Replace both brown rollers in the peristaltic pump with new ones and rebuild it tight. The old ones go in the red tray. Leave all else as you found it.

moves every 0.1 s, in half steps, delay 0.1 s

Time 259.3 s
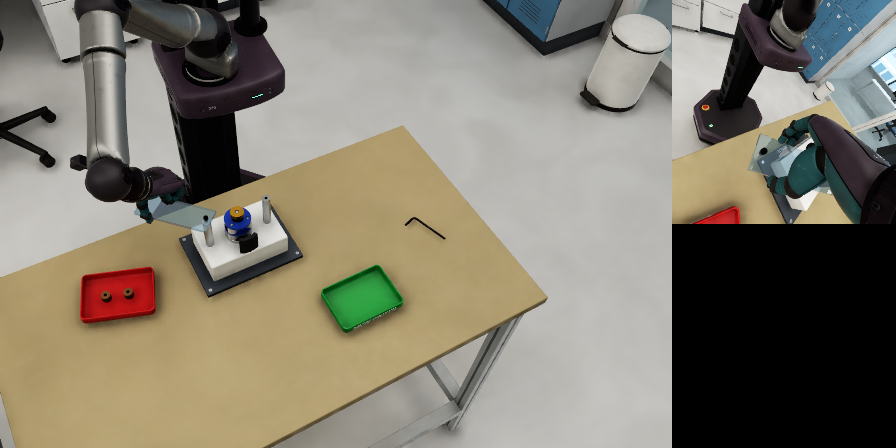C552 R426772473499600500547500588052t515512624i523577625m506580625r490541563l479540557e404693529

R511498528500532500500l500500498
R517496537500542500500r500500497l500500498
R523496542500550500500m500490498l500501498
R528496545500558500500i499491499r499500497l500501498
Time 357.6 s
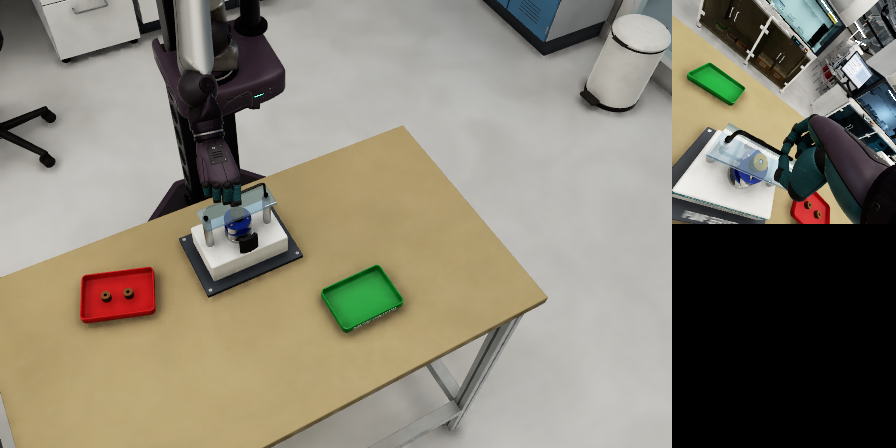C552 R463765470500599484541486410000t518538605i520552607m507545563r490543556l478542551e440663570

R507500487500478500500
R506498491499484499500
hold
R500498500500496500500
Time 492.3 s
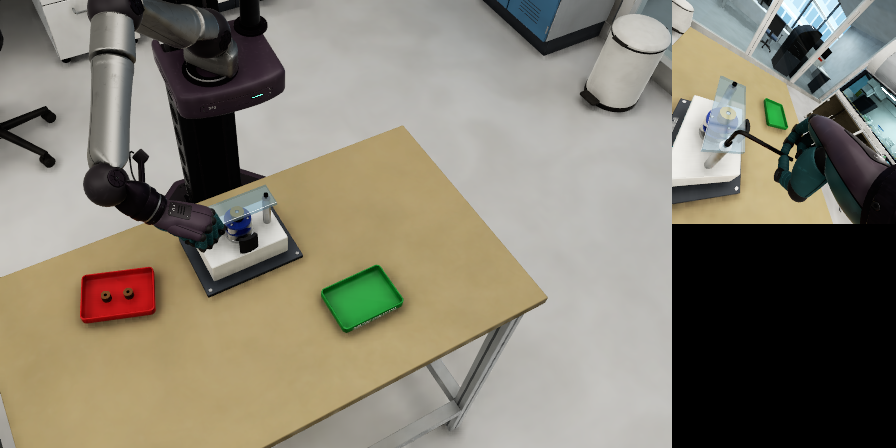C552 R454765444520598496598480501000t518537605i520551608m507545562r490543556l478542551e411692526

R492498497500510500500
R489498500500516500500
R486498503500518500500
R487498504500520500500
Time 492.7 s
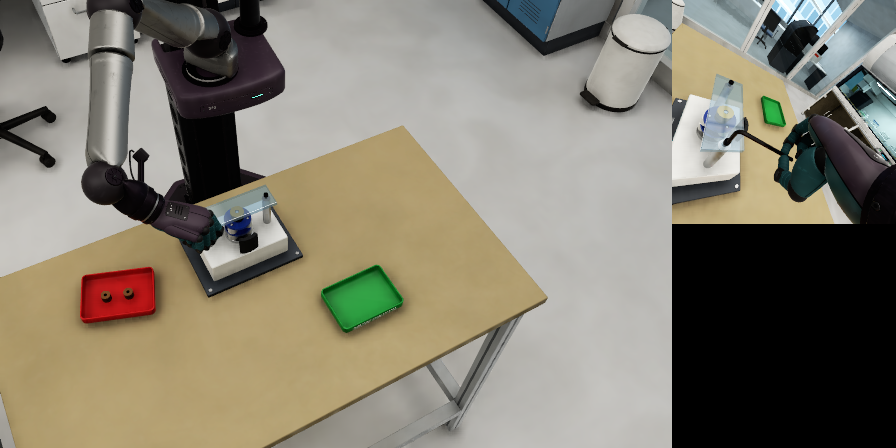C552 R453765444519598495598480494000t518537605i520551608m507545562r490543556l478542551e410690528

R487498501499520499500
R487498501499518499500
R487498504499518501500
R487498504499518501500
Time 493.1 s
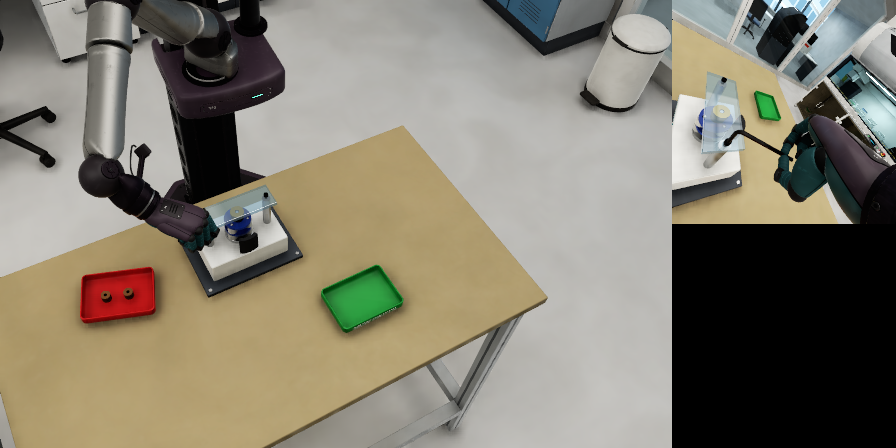C552 R451765444519598492597480484000t518537605i520551608m507545562r490543556l478542551e409688531

R487498501500518500500
R486498503500518500500
R487498504500518500500
R489498506500520500500
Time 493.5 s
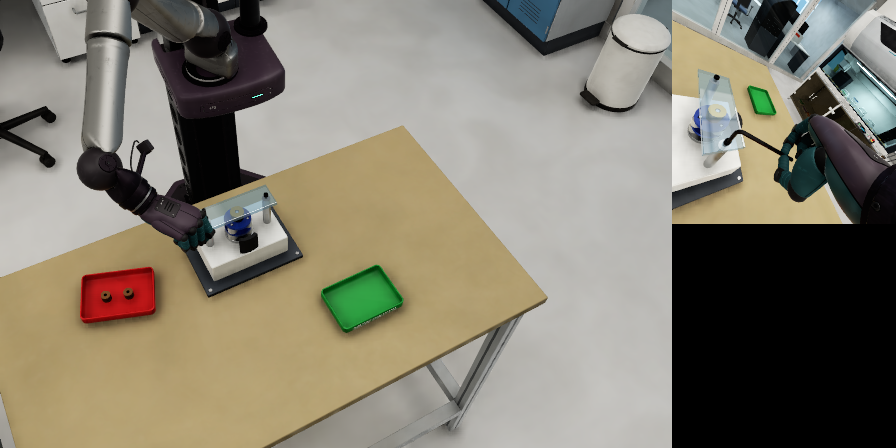C552 R448765444518598490595480474000t518537605i520551608m507545562r490543556l478542551e409685534

R487498504500520500500
R487498504500518500500
R487498507500518500500
R487498507500518500500
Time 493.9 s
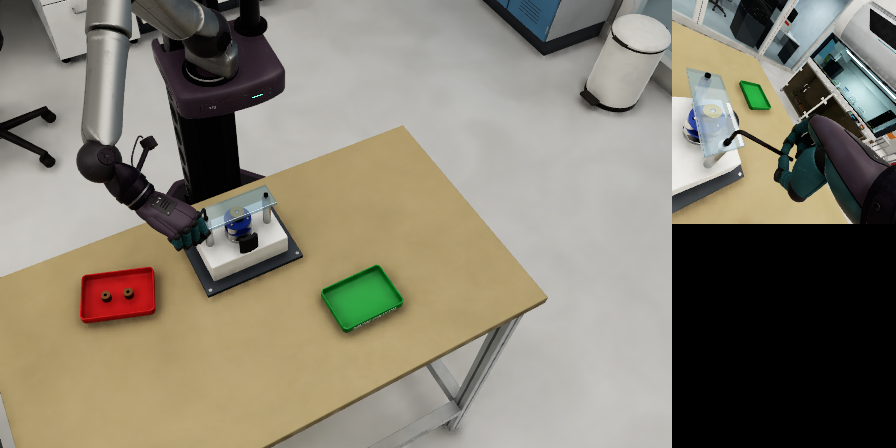C552 R446765444517598489591480463000t518537605i520551608m507545562r490543556l478542551e409683537

R487498504499518501500
R489498506499520501500
R489500509500520500500
R487498507500520500500
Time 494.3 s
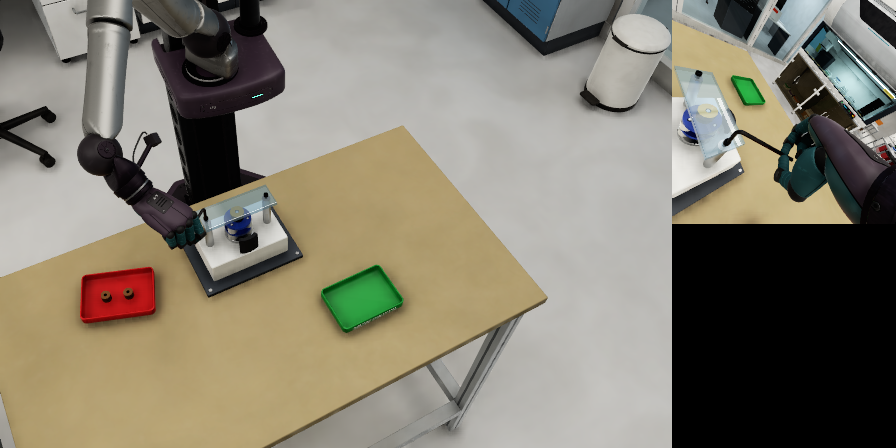C552 R444765445515598487587481455000t518537605i520551608m507545562r490543556l478542551e410680540

R486498506500518500500
R487498507500518500500
R490498510500518500500
R489500509500518500500
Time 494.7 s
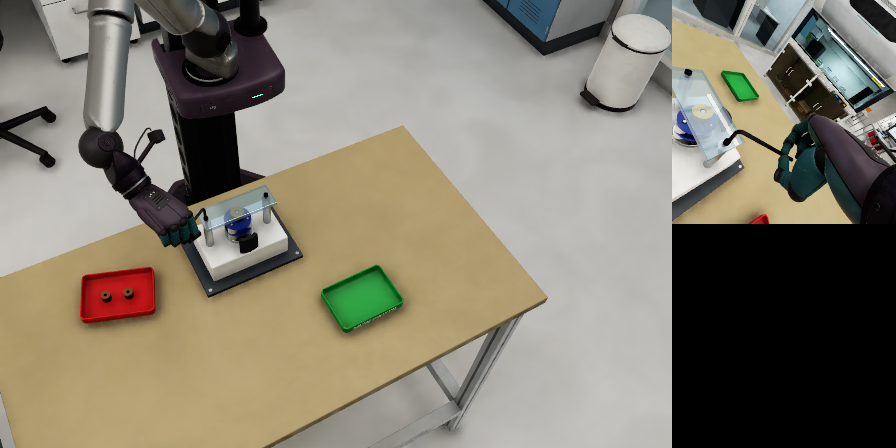C552 R442765446514598486582481446000t518537605i520551608m507545562r490543556l478542551e411678543

R487498507499518501500
R489498509499518501500t502510496
R489498511500518500500
R489498511500520500500
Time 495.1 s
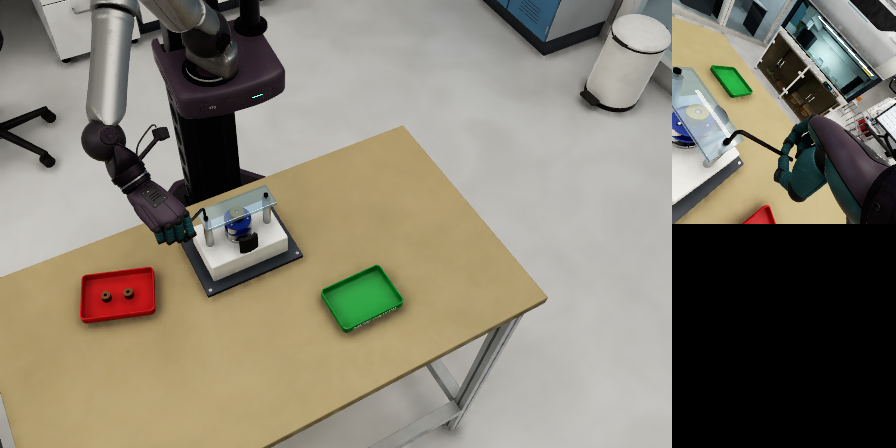C552 R440765447512598484576481438000t518537605i520551608m507545562r490543556l478542551e412676546

R489498509500520500500
R490498510500520500500
R492498511500518500500
R490498513499518501500
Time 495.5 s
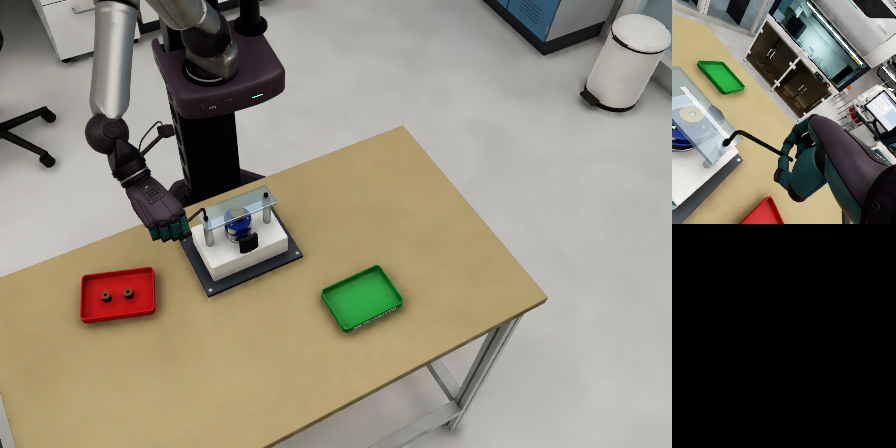C552 R439765448510598483569481430000t518537605i520551607m507545562r490543556l478542551e413674549

R489498509499518501500
R490498510500518500500
R492500511500518500500
R490500513500518500500
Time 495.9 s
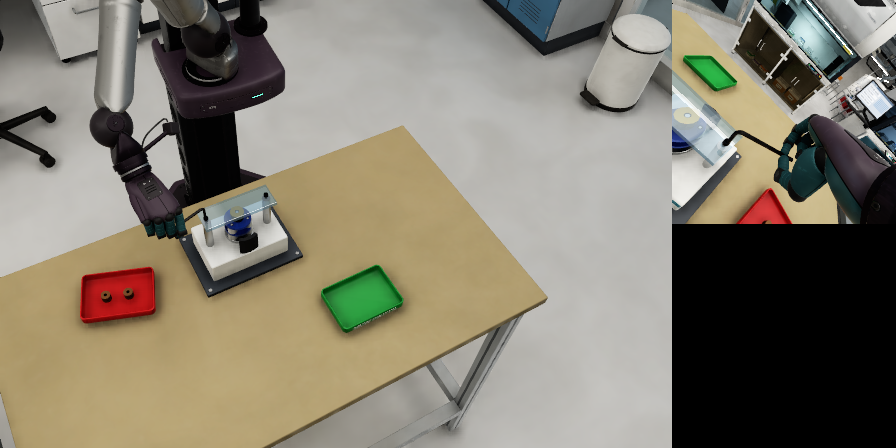C552 R437765449508598482561481424000t518537605i520551607m507545562r490543556l478542551e415672552

R489498511500518500500
R490498513500520500500
R493498513500520500500
R493498513499518501500
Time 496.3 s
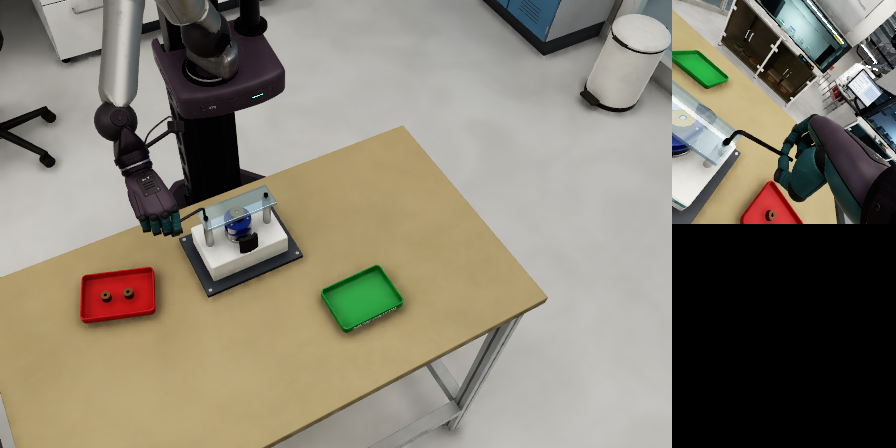C552 R435765451506598481552481417000t518537605i520551607m507545562r490543556l478542551e417670555

R492498511499518501500
R492500511500518500500
R493498513500518500500
R494500514500518500500
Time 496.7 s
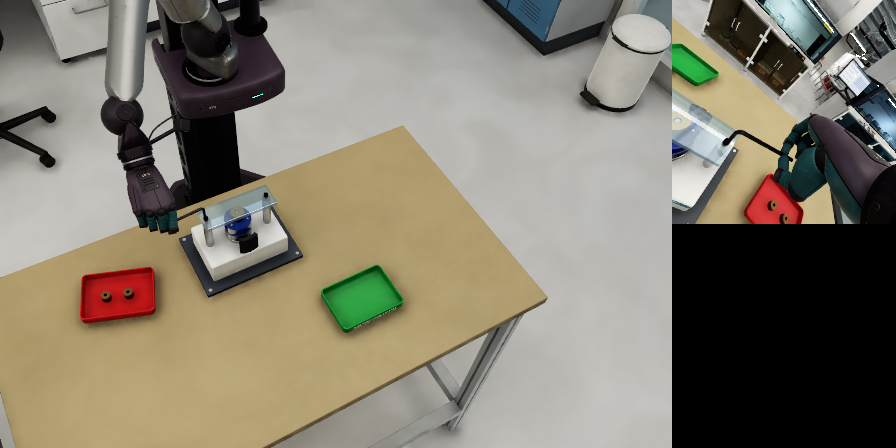C552 R434765452504598480544481412000t518537605i520551607m507545562r490543556l478542551e419669557

R494500514500518500500
R494500511500516500500
hold
R500500500500498500500
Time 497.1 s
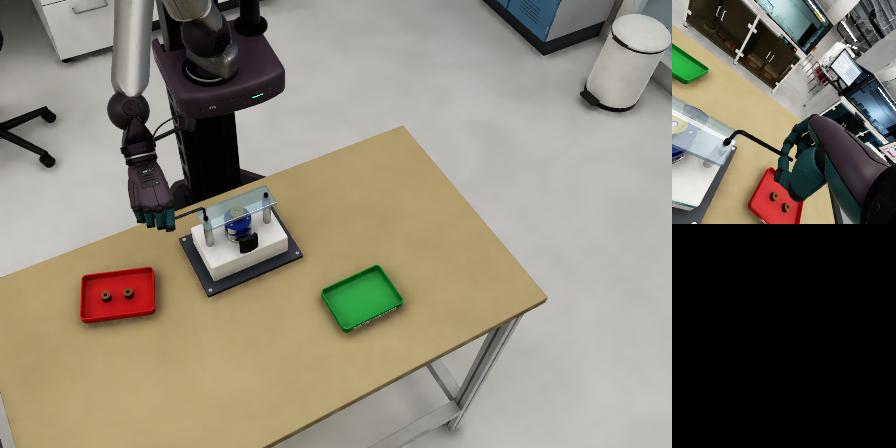C552 R433765454503598480536481409000t518537605i520551607m507545562r490543556l478542551e421668559

R503502494500488500500
R506500489500480500500
R508500489500478500500
hold
